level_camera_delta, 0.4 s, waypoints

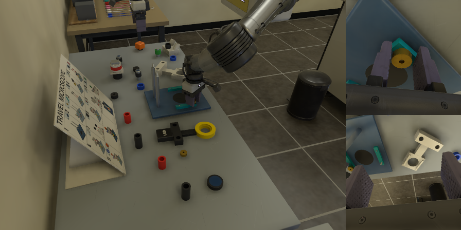R -149 398 1100, 0 100 0, -27 0 96, 94. L 81 648 884, 0 100 0, -63 0 -78, 32. Base. Camera 694, 0 64 77, 100 1 0

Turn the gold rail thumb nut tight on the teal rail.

R500500500 L500500501500445500500 B500500500
